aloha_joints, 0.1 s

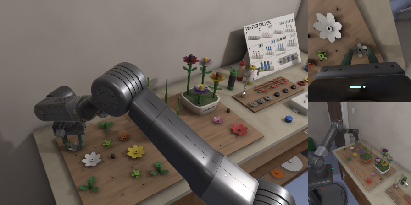R joints -48 67 46 0 67 55, 566 472 38, 0 0 -100, 11 99 0, 44. Torso joints 456. Base. Camera -200 301 794, 78 -15 -60, -19 -98 0
[-0.844, 1.169, 0.804, 0.001, 1.171, 0.953, 0.40, 0.456, 0.000, 0.000, 0.000]

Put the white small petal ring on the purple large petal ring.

[-0.844, 1.172, 0.803, 0.001, 1.169, 0.952, 0.40, 0.456, 0.000, 0.000, 0.000]
